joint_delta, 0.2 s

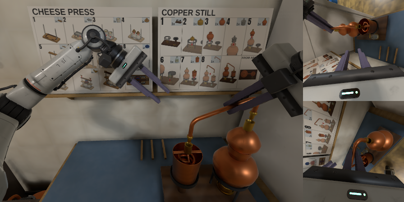R joints 92 13 -57 84 -99 84 99, 540 79 1207, 33 56 -76, -36 -67 -65, 11. L joints 78 73 -45 100 -67 79 -105, 502 286 1202, 45 -60 -66, -49 45 -74, 35. Torso joints 389. Base. Head 37 26. Camera 143 56 1389, 71 54 -44, 60 -80 0

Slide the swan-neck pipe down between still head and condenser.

R500500501500501500500489 L490509495509486490511500 B500500500
